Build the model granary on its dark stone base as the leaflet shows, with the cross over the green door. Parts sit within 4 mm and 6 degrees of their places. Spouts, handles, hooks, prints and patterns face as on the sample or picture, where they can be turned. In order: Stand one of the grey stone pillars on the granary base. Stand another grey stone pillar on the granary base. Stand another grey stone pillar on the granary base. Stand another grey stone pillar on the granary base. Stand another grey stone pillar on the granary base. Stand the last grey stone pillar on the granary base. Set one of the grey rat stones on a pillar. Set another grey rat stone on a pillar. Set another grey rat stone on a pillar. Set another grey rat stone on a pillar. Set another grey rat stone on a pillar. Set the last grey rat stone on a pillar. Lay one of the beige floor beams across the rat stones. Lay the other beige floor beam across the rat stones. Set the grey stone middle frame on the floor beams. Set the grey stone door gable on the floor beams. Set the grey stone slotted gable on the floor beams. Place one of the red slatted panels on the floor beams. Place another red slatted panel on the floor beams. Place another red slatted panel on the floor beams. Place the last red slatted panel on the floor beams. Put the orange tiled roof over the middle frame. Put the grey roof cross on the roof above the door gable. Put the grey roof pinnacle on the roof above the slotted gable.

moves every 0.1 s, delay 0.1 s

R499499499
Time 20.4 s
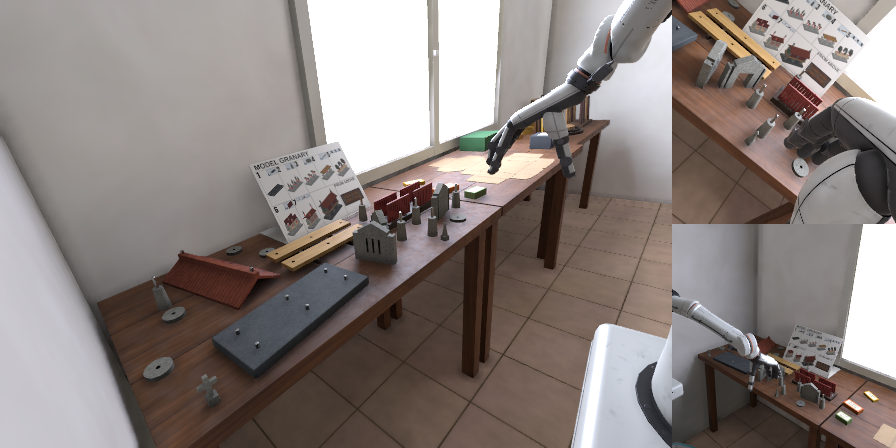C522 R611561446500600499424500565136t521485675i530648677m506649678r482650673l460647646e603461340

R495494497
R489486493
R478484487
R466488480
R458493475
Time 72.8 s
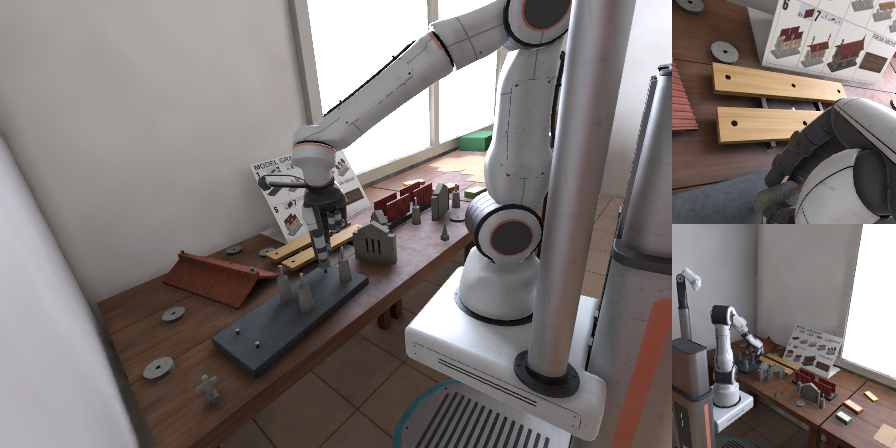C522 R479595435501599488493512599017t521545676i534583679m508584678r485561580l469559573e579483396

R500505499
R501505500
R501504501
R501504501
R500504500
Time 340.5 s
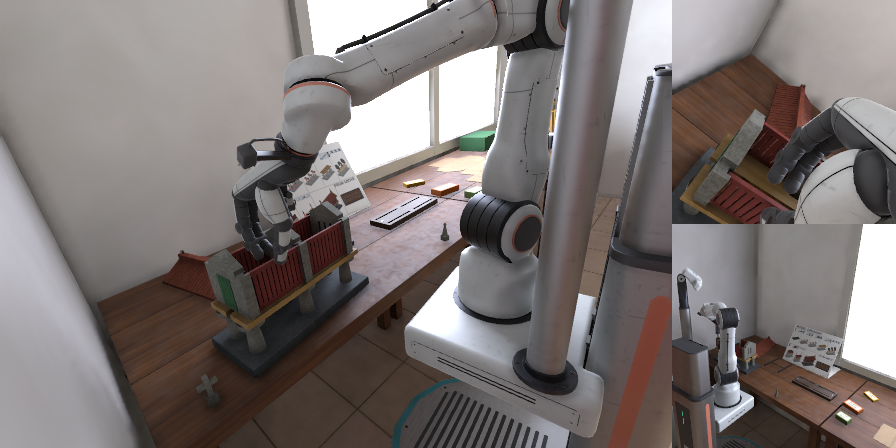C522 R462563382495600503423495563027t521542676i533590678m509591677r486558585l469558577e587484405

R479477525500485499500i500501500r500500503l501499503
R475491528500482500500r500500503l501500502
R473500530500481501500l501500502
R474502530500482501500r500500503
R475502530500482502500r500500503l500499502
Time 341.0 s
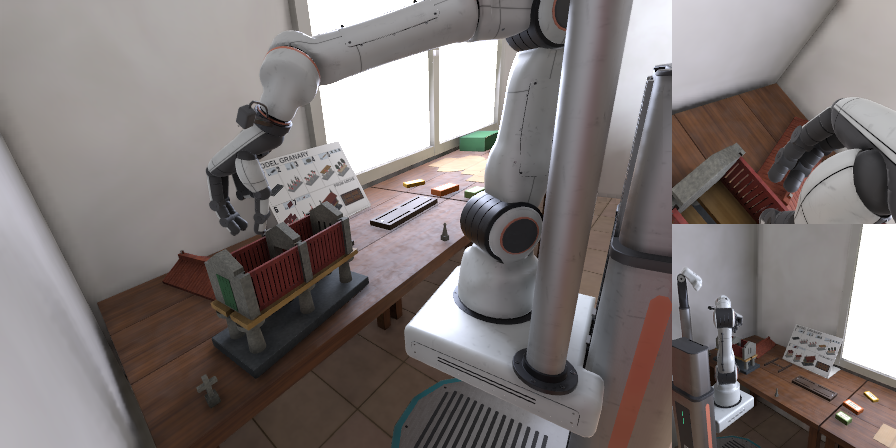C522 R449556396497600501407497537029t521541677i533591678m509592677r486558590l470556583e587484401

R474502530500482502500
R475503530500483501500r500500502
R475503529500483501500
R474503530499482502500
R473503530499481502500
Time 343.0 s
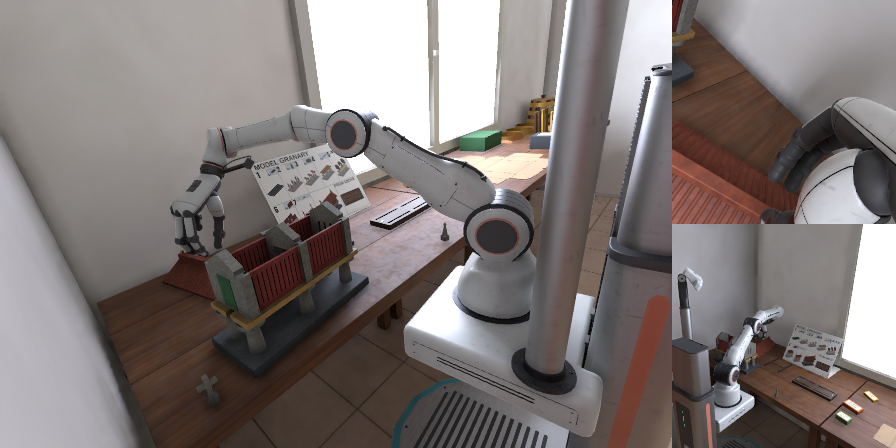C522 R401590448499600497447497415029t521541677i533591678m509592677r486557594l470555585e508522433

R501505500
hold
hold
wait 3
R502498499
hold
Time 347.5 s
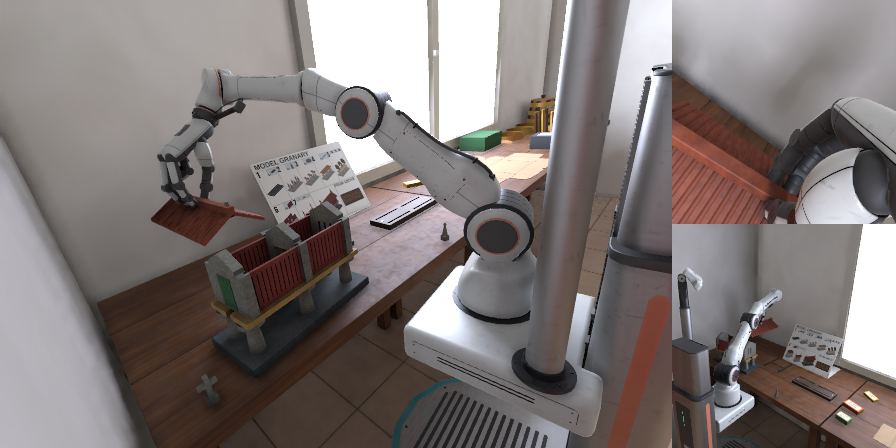C522 R405552445499600497429497430012t521551676i534584677m509584677r486561580l469559572e514513429

R522481485501518501500
R525484484501519501500
R526488483500519500500
R527491482500518500500
R526492482501518500500
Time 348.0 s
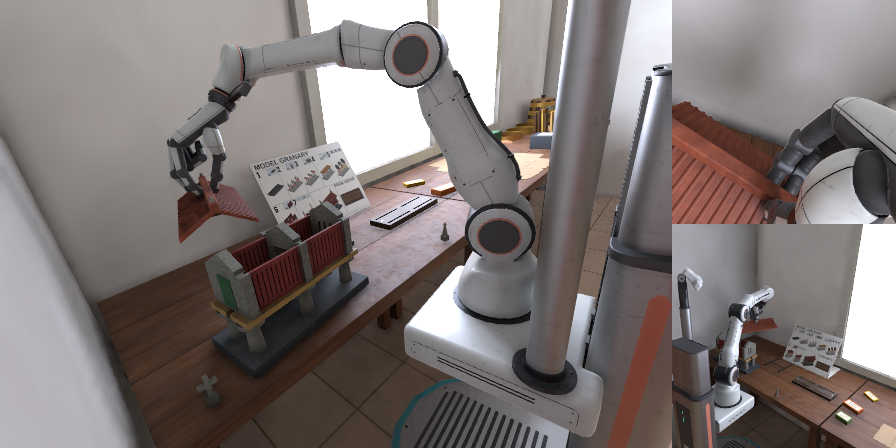C522 R417544436498600498408497460012t521551676i534584677m509584677r486561580l469559572e539491415

R526492482501518500500
R527492481500519500500
R527493482500519500500
R527492482500519500500
R526492482500518500500
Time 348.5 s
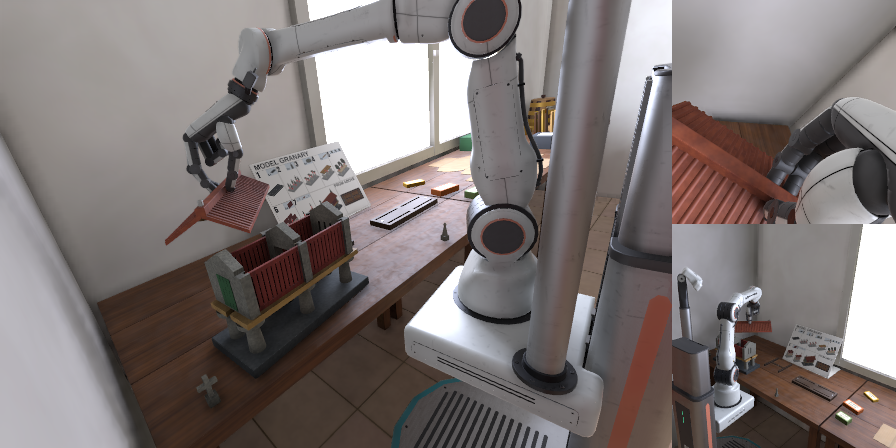C522 R431542426497600499400497495012t521551676i534584677m509584677r486561580l469559572e562484402

R526493482500518500500
R526493482500519499500
R527493482500519499500
R526493482500519499500
R526493482500519498500
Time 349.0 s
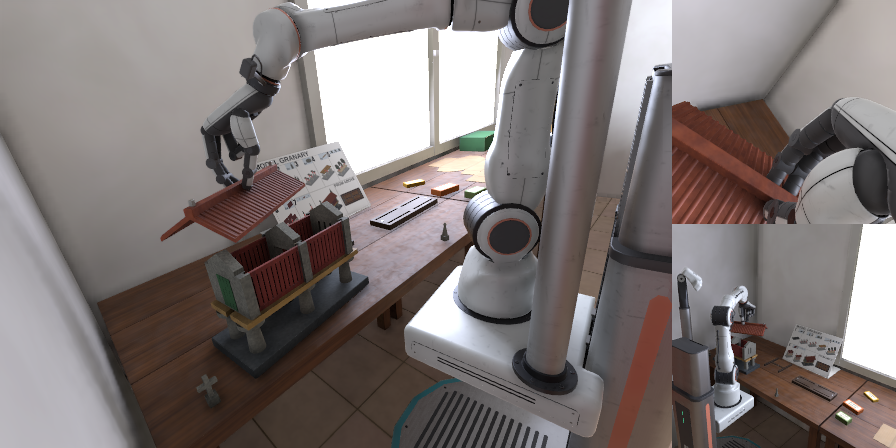C522 R445539416496600500405496531012t521551676i534584677m509584677r486561580l469559572e582484397

R526493482500519498500
R526494482500518499500
R527498482500517499500
R528508481500513498500
R523519484500508498500
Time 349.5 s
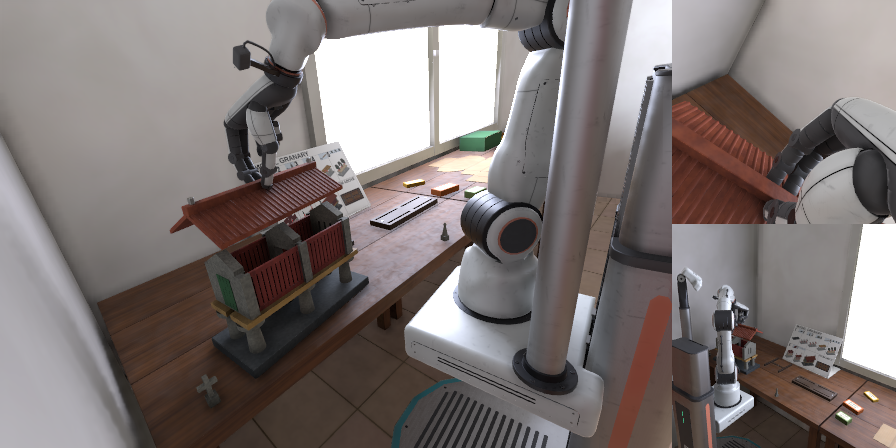C522 R459538406496600502421495561012t521551676i534584677m509584677r486561580l469559572e593485400

R512524492500504498500
R504522498
R501512500
hold
hold
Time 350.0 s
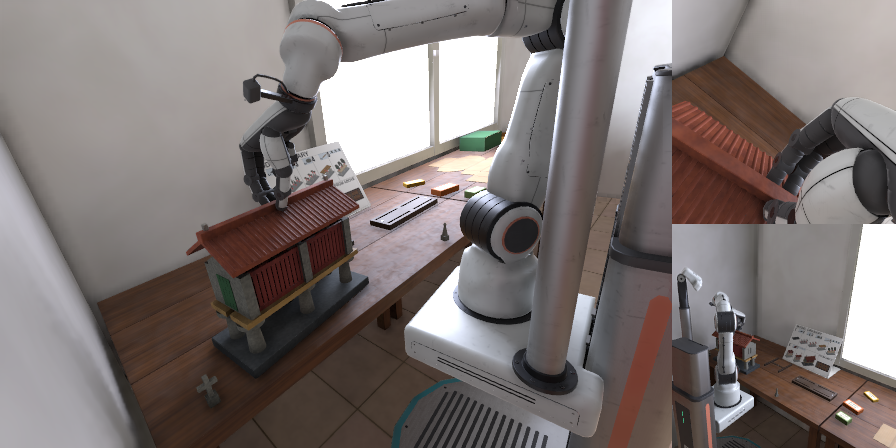C522 R464548403497600502424496565012t521551676i534584677m509584677r486561580l469559572e596486403

hold
Rt505535486
R500498501
hold
R500499501
hold
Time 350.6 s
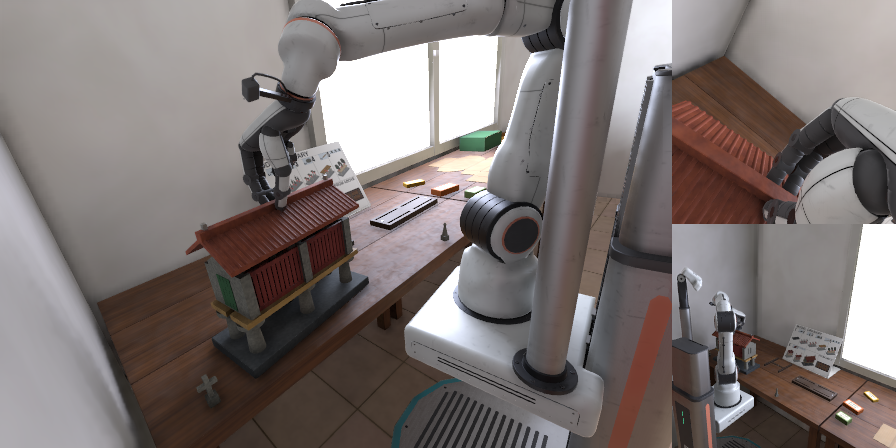C522 R464547403498600502424497565012t522551676i534584677m509584677r486561580l469559572e596486403

hold
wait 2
R502500501501500498500
R502502501502500497500
R501503501502500498500
R501503501
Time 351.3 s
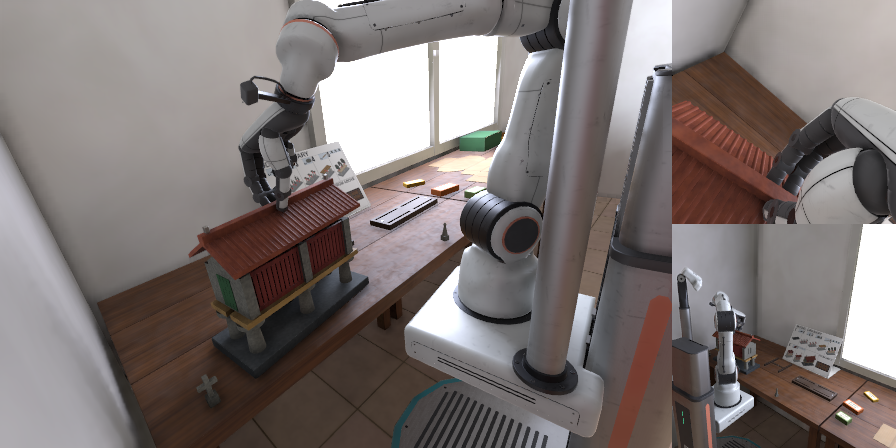C522 R464548403500600504424498565012t522551676i534584677m509584677r486561580l469559572e594486403

R500502500
R500501499
R499500499
R500500499
R500500500499500501500
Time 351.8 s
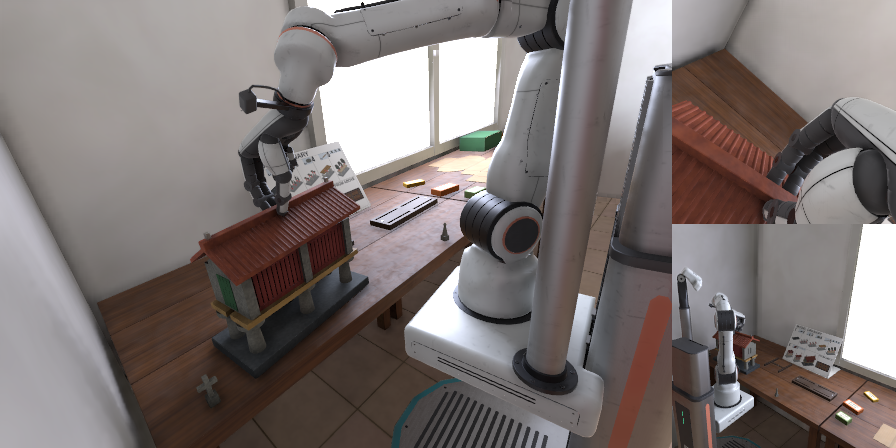C522 R464550403501600505424498565012t522551676i534584677m509584677r486561580l469559572e593486403

R501501500498500501500
R502502501498500501500
R501502502498500502500
R501503502
R502503501
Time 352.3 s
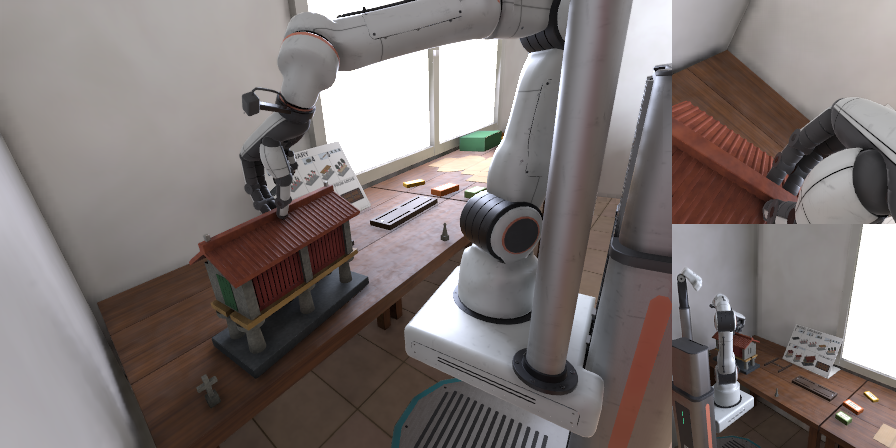C522 R464552402499600502424498565012t522551676i534584677m509584677r486561580l469559572e595486403

R501503501
R501503501
R501503501
R501502500
hold
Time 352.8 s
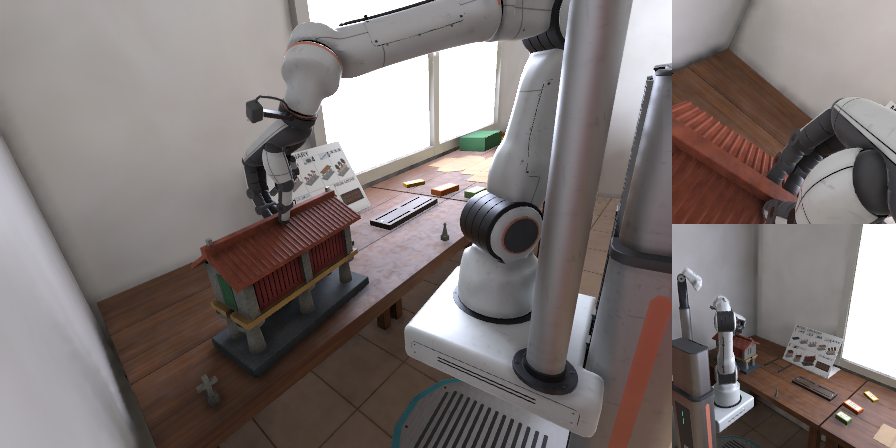C522 R464555403499600501424498565012t522551676i534584677m509584677r486561580l469559572e595486403

R501500501
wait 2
R501502501t503521493i498488496m499489495
Rt500504499i500498499m500498499
Rt500499500i500501500m500501500
R501502500t500499500i500502500m500502500
Rt500499500i500502500m500502500
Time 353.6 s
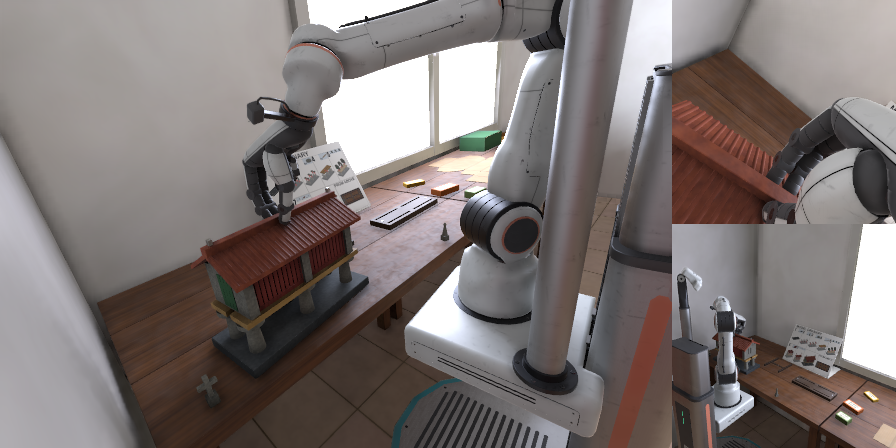C522 R464555403498600502424498565015t522549677i534585678m509586677r486561580l469559572e595486403

Rt500498500i500502500m500502500
Rt500492500i500506500m500506500r500499502l501498503
R500499501m500507501r500495505l501497504
R500494501t500495500i500503500r500497509l501497508
R501488501m500500501r500499505
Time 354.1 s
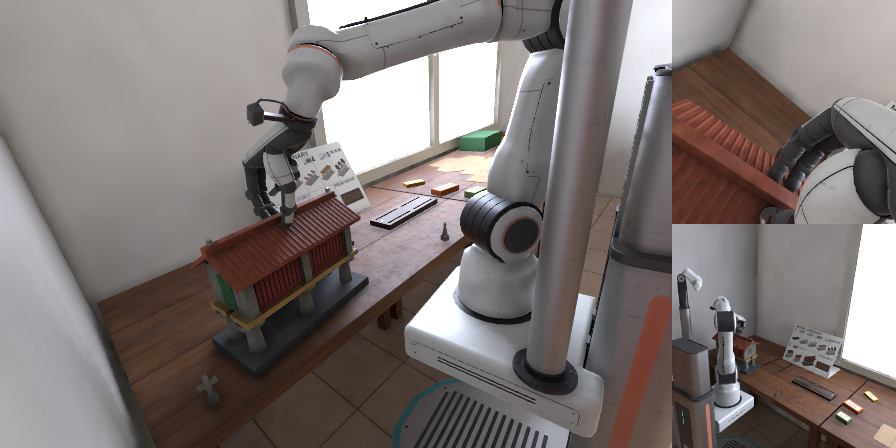C522 R464555403499600502424498565029t521542677i534592678m509593678r486557584l469557576e595486403

R501484500r500500504l501499505
R501483500m500498500r500500503
R500489501l500500503
Rr500500503l500500502
Rr500500503l500500502
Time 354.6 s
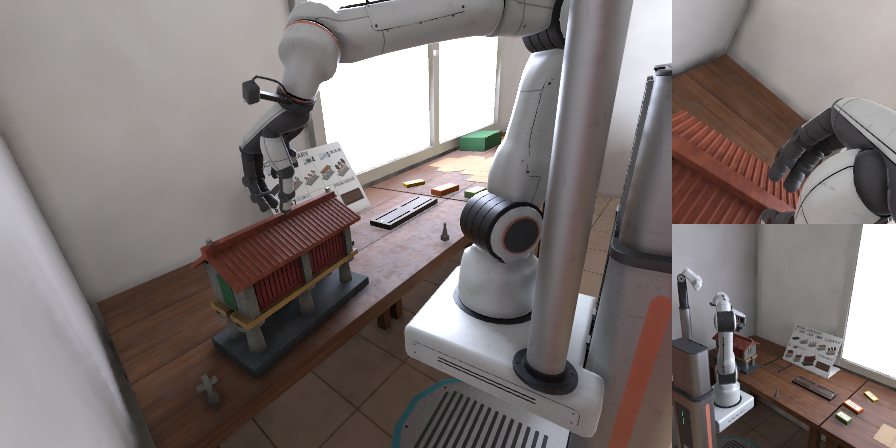C522 R464549403498600502424498565029t521541677i534592678m509592678r486557591l469555583e595486403

Rr500500503l501500501
R501498499t500503500i500499501m500498500
R502491492500496500500i499500500m500498499
R504485485500492500500t501510498i499496499m500494498r500501497l500501498
R505490481500487500500t500502499i500498499m500498499r499500500l500501500
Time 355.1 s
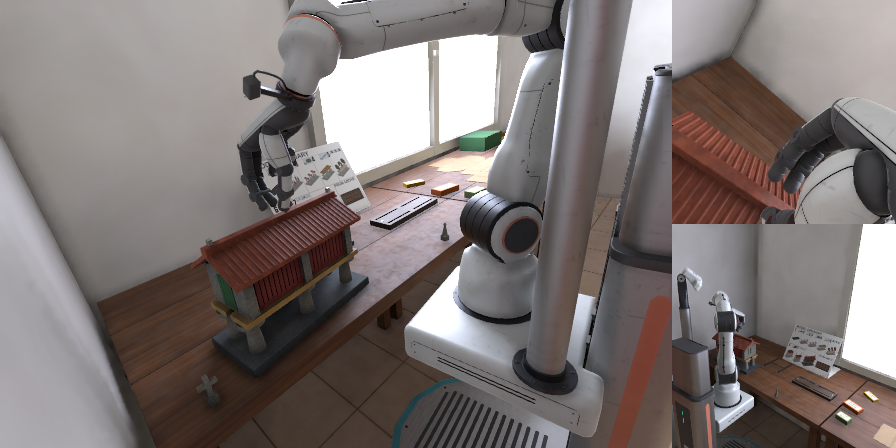C522 R464546400499600502422498562025t521544676i533591678m509590678r486557594l470555584e596486403

R504498479500483500500t500506498i500495499m500497499r500500498l500500498
R503502480499482500500t499497501i500502501m500502501r500500502l501499501
R503502481499482500500t500503500i499500500m500499500r500500499l501500499
R503502482499481500500t501507498i500498499m500496499r500500496l501501497
R502503482499481501500t500496501i501500500m500501501r500500501l500500501
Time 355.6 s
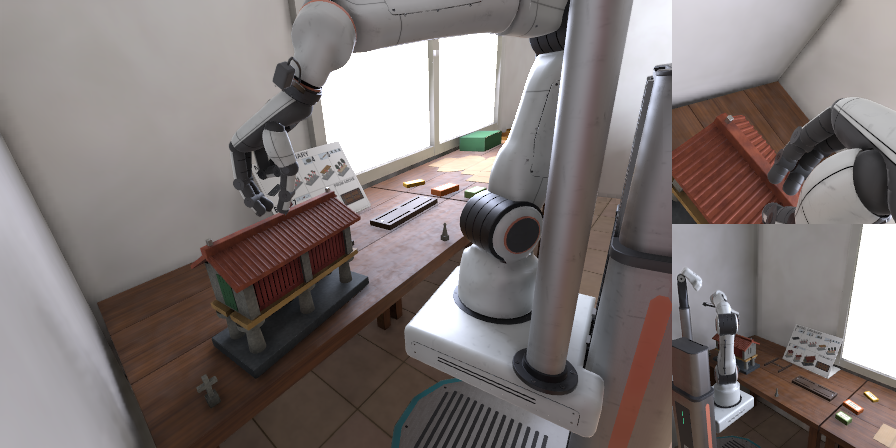C522 R466546389499600502406498534018t522548676i533589677m509587677r486557592l470556583e600488405

R501503482499482501500i501501501m500503501
R500503482499482500500r500500503
R499502482499482500500r500500501
R498502483498482500500
R497503483498481500500
